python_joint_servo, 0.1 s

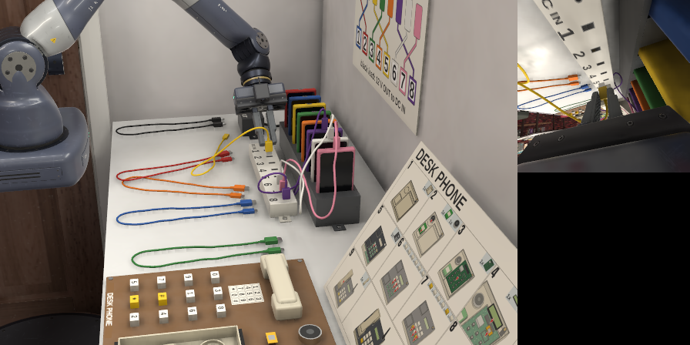R joints -11 56 79 -51 63 -48, 565 -60 894, 5 -69 -72, 100 3 5, 15. Torso joints 532. Base. Camera 312 -1496 1535, 14 88 -44, 99 -17 -1
arm.servo_j([-0.187, 0.979, 1.378, -0.885, 1.100, -0.840])
arm.gripper.move(0.015)
torso.move(0.532)
base.move(0.000, 0.000, 0.000)

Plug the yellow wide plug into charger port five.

arm.servo_j([-0.151, 1.015, 1.361, -0.910, 1.087, -0.840])
arm.gripper.move(0.000)
